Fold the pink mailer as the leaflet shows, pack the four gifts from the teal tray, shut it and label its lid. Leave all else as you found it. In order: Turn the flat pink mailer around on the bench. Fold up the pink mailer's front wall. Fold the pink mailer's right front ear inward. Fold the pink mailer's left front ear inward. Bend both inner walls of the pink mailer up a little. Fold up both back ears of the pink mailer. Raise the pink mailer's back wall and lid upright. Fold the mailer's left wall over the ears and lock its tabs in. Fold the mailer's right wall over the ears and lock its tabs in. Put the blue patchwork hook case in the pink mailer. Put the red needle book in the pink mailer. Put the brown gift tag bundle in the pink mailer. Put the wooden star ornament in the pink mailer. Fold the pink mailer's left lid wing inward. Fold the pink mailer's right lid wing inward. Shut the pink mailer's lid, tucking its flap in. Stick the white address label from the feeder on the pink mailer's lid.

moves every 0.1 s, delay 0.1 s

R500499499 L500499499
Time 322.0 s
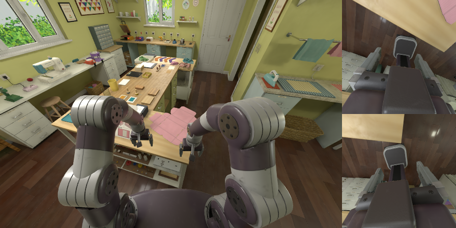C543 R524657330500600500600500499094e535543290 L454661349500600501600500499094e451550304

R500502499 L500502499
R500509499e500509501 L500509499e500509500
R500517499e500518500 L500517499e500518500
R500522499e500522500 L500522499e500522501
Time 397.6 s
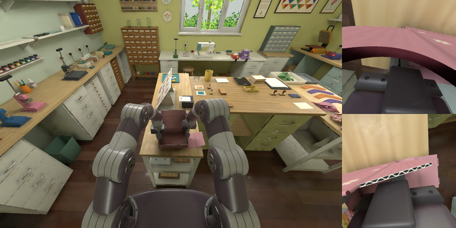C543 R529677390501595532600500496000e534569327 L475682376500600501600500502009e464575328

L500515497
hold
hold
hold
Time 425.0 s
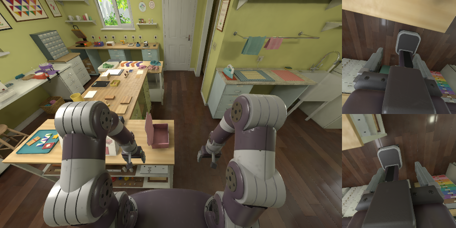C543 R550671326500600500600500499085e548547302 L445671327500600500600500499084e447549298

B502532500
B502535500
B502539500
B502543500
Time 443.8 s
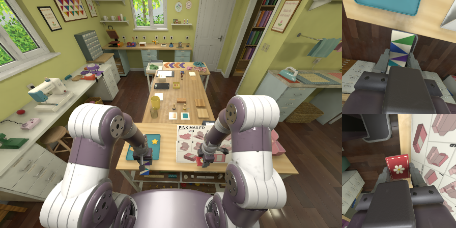C543 R545671326500600500495500600055e541548302 L460671325500600500600500499051e452550296

B499435502
B498432503
B498431503
B499431502
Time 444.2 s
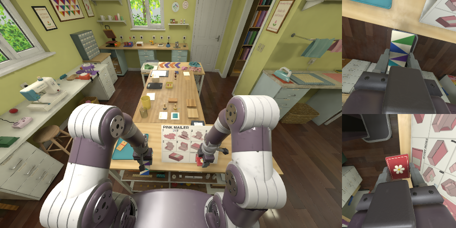C544 R545671326500600500495500600055e540548302 L460671324500600500600500499051e451550296

B499429502
B498428503
B498426503
B498427502
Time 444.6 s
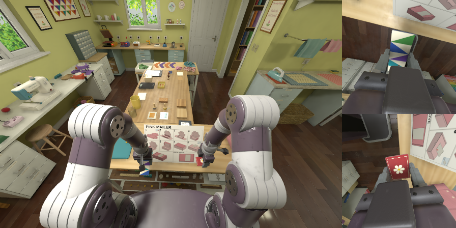C544 R545671326500600500495500600055e540548301 L460671324500600500600500499051e451550296

B498426502
B499427503
B499428503
B498428502
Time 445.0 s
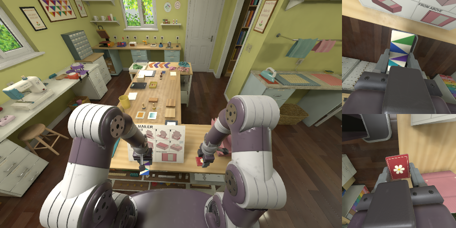C543 R544671326500600500495500600055e539548302 L459671325499600500600501499051e450550296

B498428502
B499430503
B499432503
B498433502
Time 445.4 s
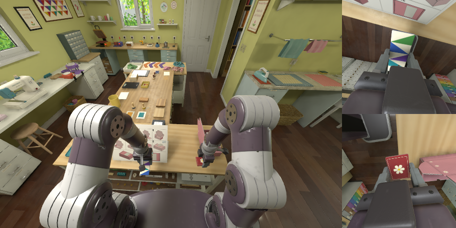C543 R544671326500600500495500600055e540548302 L460671325499600500600501499051e450550296

B498435502
B499438502
B499440502
B499442502
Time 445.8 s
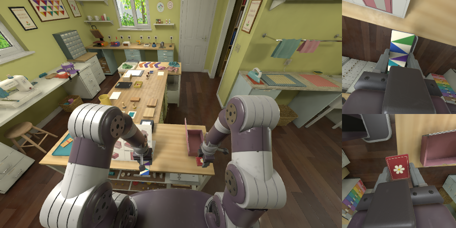C543 R545671326500600500495500600055e540548302 L460671325499600500600501499051e451550296

B499445502
B499449502
B499452502
L498500499500500499500 B499455502
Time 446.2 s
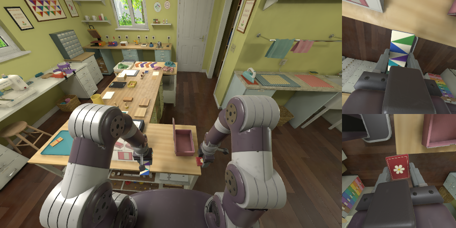C543 R544672326500600500495500600055e541548302 L459671324499600500600501499051e451550296

B499460502
B499464501
B499467501
B499471501
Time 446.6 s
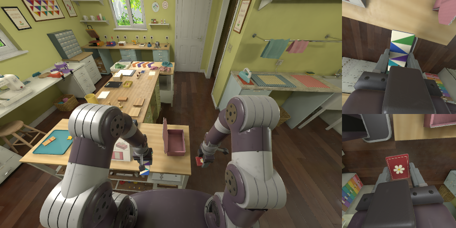C543 R544672326500600500495500600055e542548302 L460671325500600500600500499051e452550296

B499476501
B500480501
B500484500
B500489500
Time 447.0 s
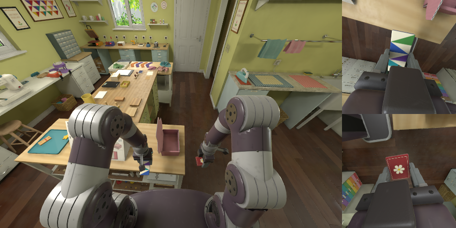C543 R544672326500600500495500600055e542548302 L459671325500600500600500499051e453550296

B500494500
L498499498
hold
hold
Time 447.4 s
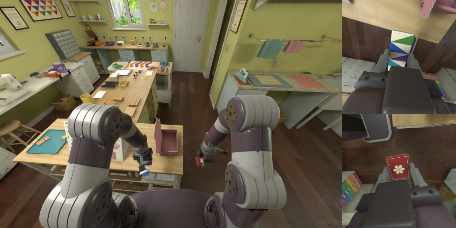C543 R544672326500600500495500600055e543548302 L459671324500600500600500499051e454550296

hold
hold
L505500499
L528506502
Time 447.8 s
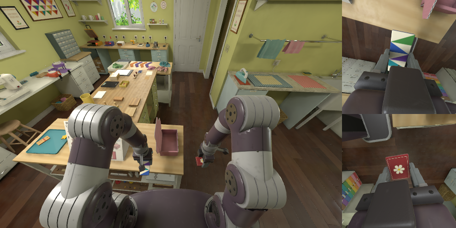C543 R545671326500600500495500600055e544548302 L460671324500600500600500499051e454550296

L552512506
L562515509
L561517513
L547523527
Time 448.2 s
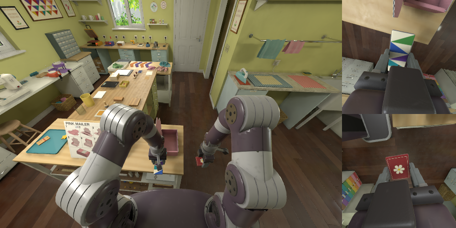C543 R545671326500600500495500600055e544548302 L482677327498600499600501499051e467555301

L529528542
L515530553
L506527560
L501519563
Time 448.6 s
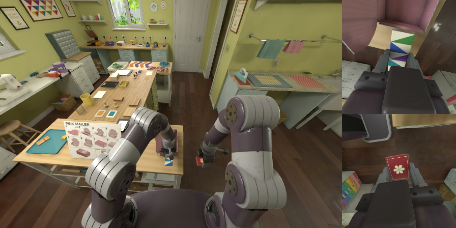C543 R545672326500600500495500600055e544548301 L494689346500600498600500499051e476570314

L500512565
L500513563
L499519558
L499531538
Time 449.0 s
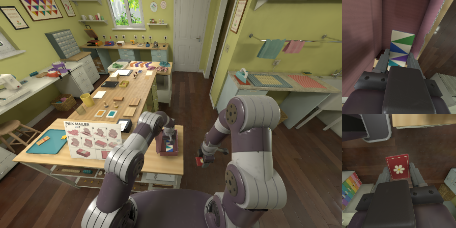C544 R545671325500600500495500600055e544548301 L495697374500600498600500499051e476587328

L499541518
L499536506
L499526501
L499518500
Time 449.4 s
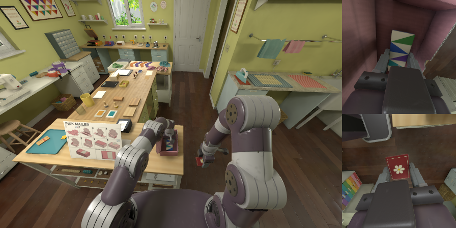C544 R545671325500600500495500600055e544548301 L495712382500600499600500499051e476607334

L499513500
L499507499
hold
hold
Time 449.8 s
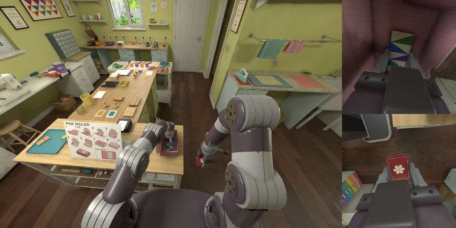C544 R545672325500600500495500600055e544548301 L495717382500600500600500499051e476612334

L499501499500500500515
L499501499500500500512
hold
hold
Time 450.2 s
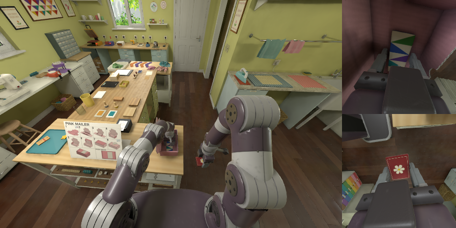C544 R545672325500600500495500600055e544548301 L495717382500600499600500499063e476613334

L499484499
L499459498
L500446490
L500449476
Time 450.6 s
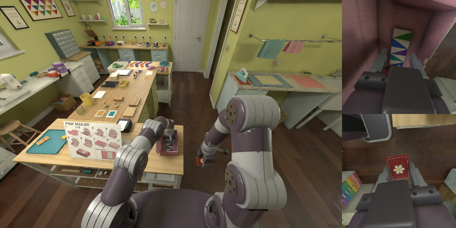C544 R545672325500600500495500600055e544548301 L494706381500600500600500499063e476605333

L499462460
L499478447
R498504513 L499487441
R495512538500502500500 L499487439
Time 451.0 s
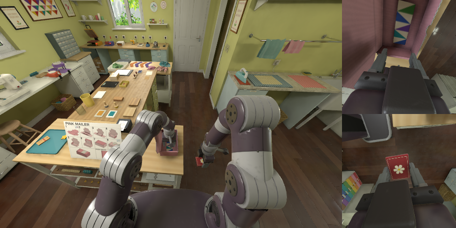C543 R545672326500600500495500600055e544548301 L494692363500600501600500499063e476582325

R493518555501503500500 L498483441
R492520560501502500500 L497479443
R486520557501502500500 L490475446
R477520552502503500500 L479474451
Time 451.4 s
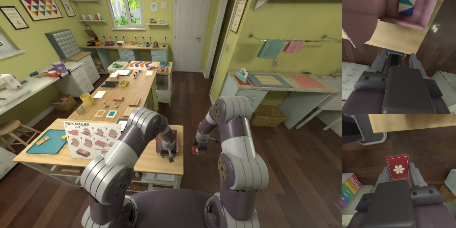C544 R542680350500600498498502600055e542559315 L493685338500600501600500499063e476567310

R465520545 L465477463499502500500
R453518535502501501500 L451484481499504500500
R444516528502501501500 L442488493499506500500
R441515521 L439490498499507501500
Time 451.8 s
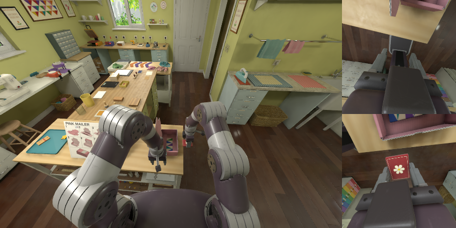C543 R525689369501600499501501600055e533573328 L476676326501600501600499495063e466555300

R439515513 L439490498499507501500
R440516505 L440489498499508501500
R452522500 L454491497500507502500
R472533499 L479496497
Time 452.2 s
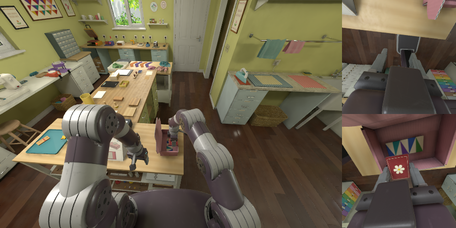C544 R500697374501600500501500600055e518586330 L450672326502600500599498483063e450551297

R489535500 L496498499
R497529500
R500521500
R500515499
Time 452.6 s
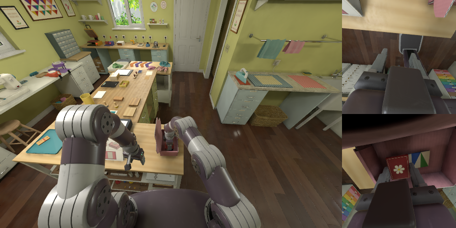C544 R495711374500600500501500600055e512599332 L447671326500600500598500482063e448550296

R500509498
hold
R501500499
hold
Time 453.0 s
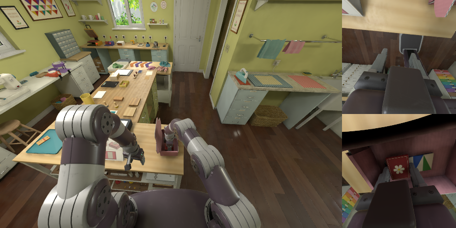C544 R495715374500600500501500600055e513603333 L447671326500600500598500482063e448550296

hold
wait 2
R501498500 L502500499
hold
hold
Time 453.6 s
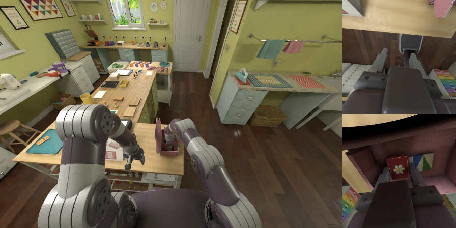C544 R495715374500600500501500600055e513603333 L447671326500600500598500482063e448550296

L501499498
hold
R500499499500500500514
R500499499500500500512
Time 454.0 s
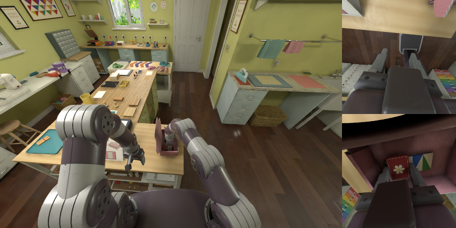C544 R495715374500600500501500600055e513603333 L447671326500600500598500482063e448550296

hold
R501499499
R501495499
R501473499
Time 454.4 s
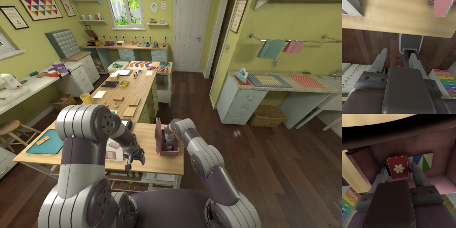C544 R495715374500600500501500600067e513603333 L447671326500600500598500482063e448550296

R503451497 L501499499
R512446491
R524451483
R535461476
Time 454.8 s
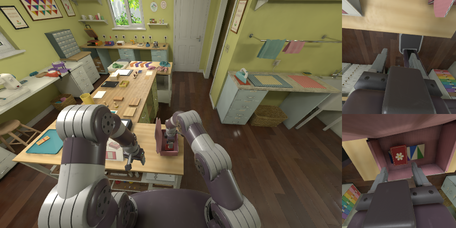C544 R499695372500600501501499600067e515588329 L447671326500600500598500482063e448550296

R543471471499501500508
R546476467499507499500
R546479463498514499500
R542482459498518499500
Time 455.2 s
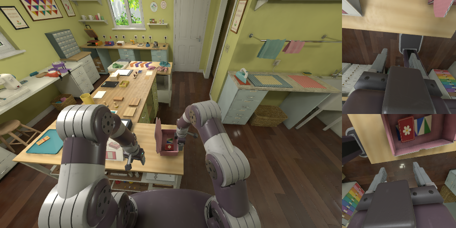C544 R516683359499600501509499600075e525568322 L447671326500600500598500482063e448550296

R539484455499519499500
R538485453499520499500
R537486453499520499500
R537486453499520499500
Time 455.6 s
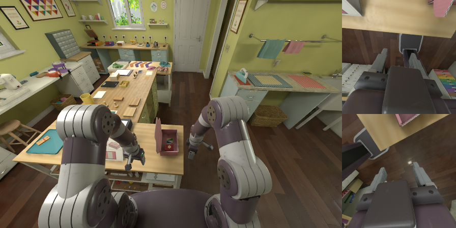C543 R533675340500600501538499593075e536556311 L447671326500600500598500482063e448550297

R534487456499518500500e520481477 Le500500499
R521492472499511500500
hold
R501500498498501499500
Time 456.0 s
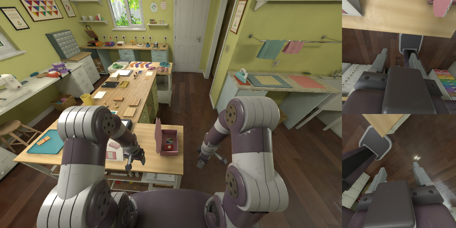C543 R544672326499600501556499583075e544549302 L447672326500600500598500482063e447551297

hold
hold
hold
B500502500
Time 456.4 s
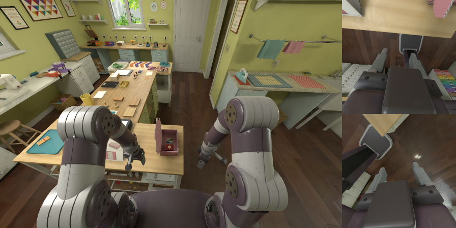C544 R544672326500600500557500582075e544549301 L447672326500600500598500482063e448551296

B500506500
B500511500
B501516500
B501520499
